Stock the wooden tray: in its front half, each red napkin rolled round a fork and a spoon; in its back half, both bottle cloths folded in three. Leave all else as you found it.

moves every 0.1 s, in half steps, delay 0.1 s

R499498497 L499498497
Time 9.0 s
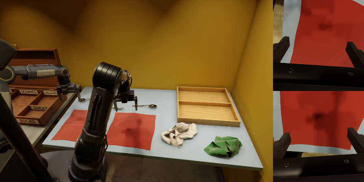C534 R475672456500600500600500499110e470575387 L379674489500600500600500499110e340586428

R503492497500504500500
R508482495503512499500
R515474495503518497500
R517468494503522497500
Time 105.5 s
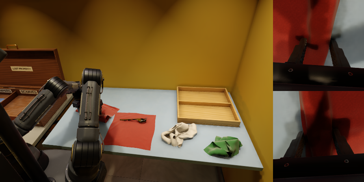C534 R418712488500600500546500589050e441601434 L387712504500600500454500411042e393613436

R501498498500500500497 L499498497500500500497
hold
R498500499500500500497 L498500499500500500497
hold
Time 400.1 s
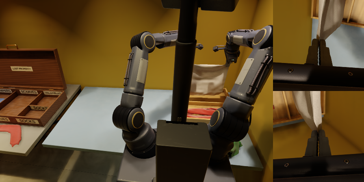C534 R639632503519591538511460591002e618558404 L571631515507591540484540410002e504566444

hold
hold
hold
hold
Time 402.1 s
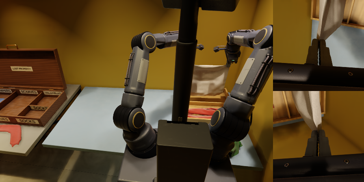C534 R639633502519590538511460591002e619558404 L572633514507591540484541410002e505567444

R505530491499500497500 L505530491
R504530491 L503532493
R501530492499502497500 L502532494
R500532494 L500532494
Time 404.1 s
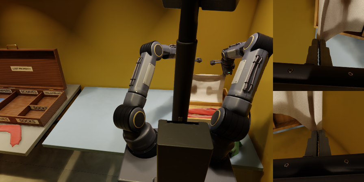C534 R644658516523587543508455589002e622570422 L576658529508589545484546413002e515582454

R502526518 L502526518503500499500
R502522518503500499500 L501524520505500498500
R501522520503500497500 L501524520
R501522520505500498500 L501522520504500500500
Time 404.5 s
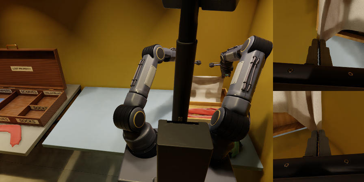C534 R645664521523587544508453588002e622575426 L577664533509588547484548414002e517586456

R501522520 L501524520
R502524518504498500500 L501522520504500500500
R501522520 L501524520
R501524520 L501524520504500500500
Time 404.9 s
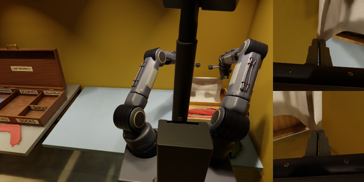C534 R646669526524585547507450587002e622579431 L578669538509586549484550415002e519592458

R500524522504500500500 L502524518
R502522518 L501522515503500499500
R501516513503500499500 L500516513503500499500
R499510508503500499500 L499510508503500499500
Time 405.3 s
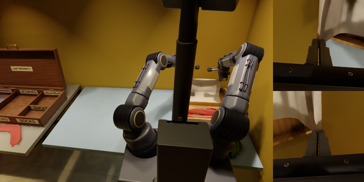C534 R647675530524584549506448585002e622585435 L579675543509586551485552416002e521598460

L499506504
R498500499
hold
hold
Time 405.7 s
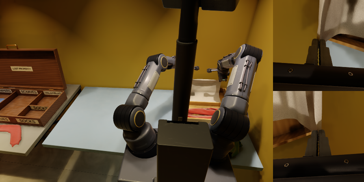C534 R647677532524583550506448585002e622587436 L579677544509585552485553416002e522600461

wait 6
R496502499 L499504497
R496508499 L498510499
R498518499 L498518499
R499524497 L497524497
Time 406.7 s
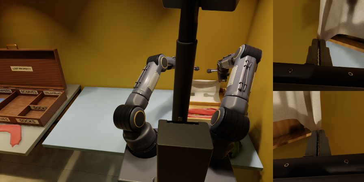C534 R647678532524583550506448585002e622587437 L579678544509585552485553416002e522601461

R497522490498500499500 L495524490
R496516483 L494518483498500499500
R494512476497500501500 L494512476
R493510472 L491512473497500501500
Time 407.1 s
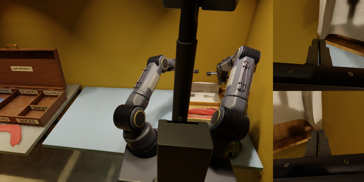C534 R647683530524584549506448585002e622589438 L579683543509585551485552416002e522602461

R493512472497500501500 L493512472496502500500
R493512474496500500500 L493512472496500500500
R494514476 L493514474
R494514476498502499500 L495516474497500501500
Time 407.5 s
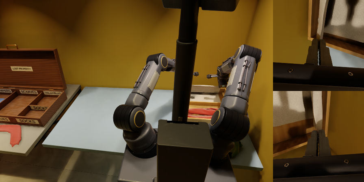C534 R646687524523585547507451587002e622587436 L578687537509587549485550415002e522598460

R495516474496502500500 L495516474496500500500
R494516476 L494516476
R494518476498500499500 L495518479497500501500
R495518479498500499500 L495520479497500501500
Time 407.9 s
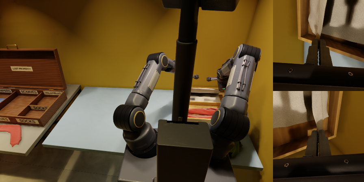C534 R645691519523586545508453588002e620586437 L577691532509588547484548414002e522597459

R494520481496500500500 L493520478496500500500
R494520481 L494520481
R496516483 L495516485
R495510490498500499500 L496510488
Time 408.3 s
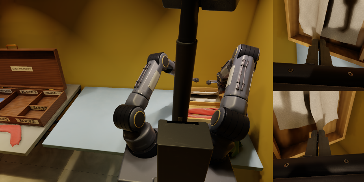C534 R644695516523587543508455589002e620587437 L576695528508589545484546413002e523598459

R496502494 L496504492
hold
hold
R498498499
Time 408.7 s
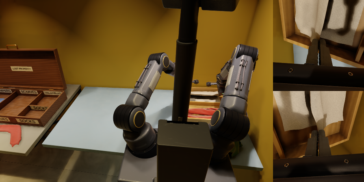C534 R644697515523588542508455589002e619587438 L576697527508589545484546413002e523598459

hold
R497500497 L499500497498500499500
R498504493499502502500 L498504493497500501500
R496510488497502501500 L496510488496500500500
R496516483496500500500 L496516483496500500500
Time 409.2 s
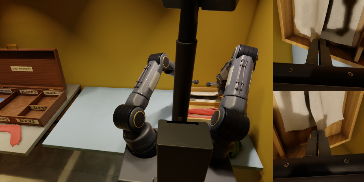C534 R644698514523588541509456589002e620587438 L576697526508590544484544412002e523598459

R494518481494500500500 L494520481496500500500
R495520479494502500500 L493520478493500502500
R494518481496502500500 L493518478493500502500
R493518480495500502500 L493520480496500500500
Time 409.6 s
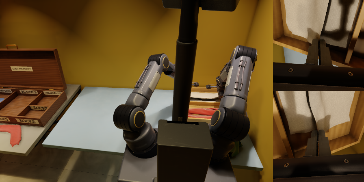C534 R643702510523590537510460591002e619588439 L575702522507592540484540410002e523599460

R496516482495500502500 L496516483496500500500
R497512486496500500500 L497510486
R496506492 L496506492498500499500
R498500495
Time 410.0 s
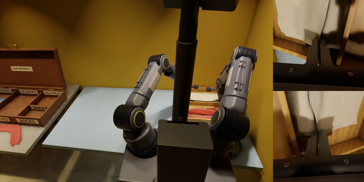C534 R643706507522591534510463592002e620590439 L575705519506593537483538409002e524600460

hold
L499498497
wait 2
R498498495498500499500 L498498495497500501500
R495498492496502500500 L497498490
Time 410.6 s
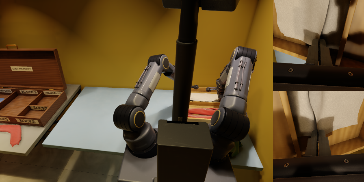C534 R643706507522591534510463592002e620590439 L575706519507593537483537409002e523600460

R495496490496502500500 L496498488496500500500
R497496490496500500510 L498496489496500500508
R496498492497500501508
hold
